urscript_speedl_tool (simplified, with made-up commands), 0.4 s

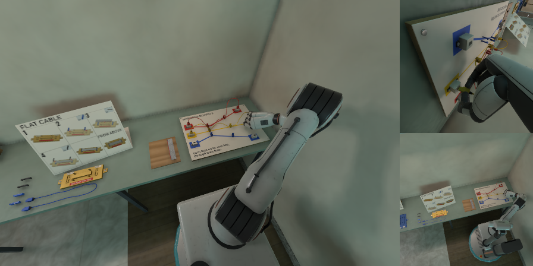R 346 727 709, -12 46 88, -93 26 -26, 1, tips 25 50 155, 26 82 156, 9 64 89, -14 62 79, -31 59 72. Base. Camera 1580, 0 79 62, 100 0 0

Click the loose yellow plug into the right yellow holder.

speedl(in_tool([0.011, 0.003, 0.006, 0.01, -0.01, -0.01]), a=5)
rq_move(255)
set_thumb([0.002, 0.006, -0.002])
set_index([0.003, -0.005, -0.006])
set_middle([0.000, 0.000, 0.000])
set_ring([0.000, 0.000, 0.000])
set_little([0.000, 0.000, 0.000])
set_base([0.000, 0.000, 0.000])
